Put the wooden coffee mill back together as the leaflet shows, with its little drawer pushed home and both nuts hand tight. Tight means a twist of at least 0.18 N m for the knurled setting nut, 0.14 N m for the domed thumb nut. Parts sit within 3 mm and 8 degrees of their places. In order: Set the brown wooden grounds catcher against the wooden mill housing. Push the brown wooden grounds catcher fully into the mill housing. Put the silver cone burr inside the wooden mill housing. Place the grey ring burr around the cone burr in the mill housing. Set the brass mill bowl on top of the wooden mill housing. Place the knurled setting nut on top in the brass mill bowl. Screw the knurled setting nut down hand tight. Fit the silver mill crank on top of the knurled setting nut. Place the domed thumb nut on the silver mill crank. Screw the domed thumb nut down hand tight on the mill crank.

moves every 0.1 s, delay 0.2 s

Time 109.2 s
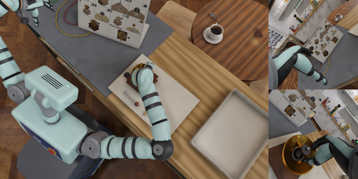C572 R515731348499600500541500591037t513515605i518565606m503564605e528692255 L403675386500600500447500415081t513510603i518411604m503410605e335681371

R497498481
R524498476
R533499486
R525500503
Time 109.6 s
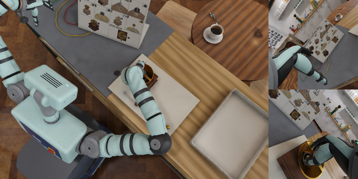C572 R507731347500600500541500591038t513514605i518564606m503565605e527690256 L402675387500600500447500415081t513510603i518411604m503410605e335681371

R502499517
R474498522
R466498512
R475498494
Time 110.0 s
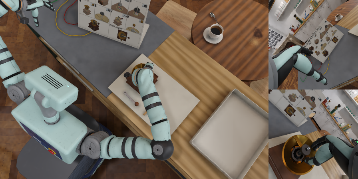C572 R516731348499600500541500591037t513515605i518565606m503564605e528692255 L403675386500600500447500415081t513510603i518411604m503410605e335681371

R497498481
R524498476
R533499486
R524500503e500501502
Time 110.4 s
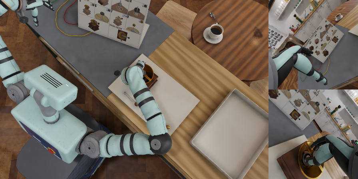C572 R507731347500600500541500591038t513514605i518564606m503565605e527690256 L402675387500600500447500415081t513510603i518411604m503410605e335681371

R502499517
R475498522
R466497512
R474498494
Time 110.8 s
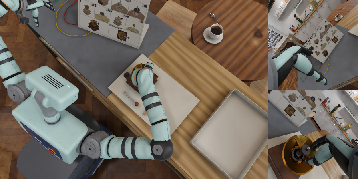C572 R516731348499600500541500591037t513515605i518565606m503564605e528691255 L403675386500600500447500415081t513510603i518411604m503410605e336682371

R497499481
R524498476
R533499486
R525500503
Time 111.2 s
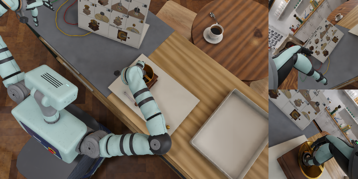C572 R507731347500600500541500591038t513514605i518564606m503565605e527690256 L402675387500600500447500415081t513510603i518411604m503410605e336681371

R512499512
R503498508
hold
R499498499
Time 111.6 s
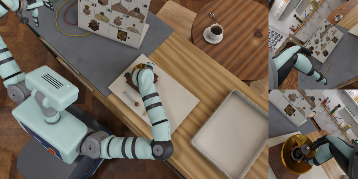C572 R517731347499600500541500591037t513515605i518565606m503564605e528692254 L403675386500600500447500415081t513510603i518411604m503410605e336681371

hold
R489499504
R471498513e494488522
R465498509t501500500
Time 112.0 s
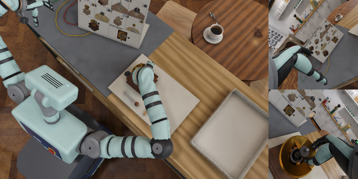C572 R517731348500600500541500591037t513515605i518564606m503564605e528692254 L402675386500600500447500415081t513510603i518411604m503410605e336681371

R474498494
R497498481
R525498476
R533499486
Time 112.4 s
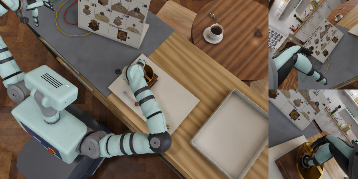C572 R506731349500600500541500591038t513514605i518564606m503564605e526689258 L402675387500600500447500415081t513510603i518411604m503410605e336681371

R525500503
R502499517
R474498522
R466498512
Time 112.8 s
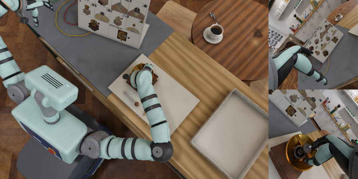C572 R515731345500600500541500591039t513514605i518566606m503565605e528692252 L402675386500600500447500415081t513510603i518411604m503410605e335681371

R475498494
R498499480
R525498476t500501500
R533499486
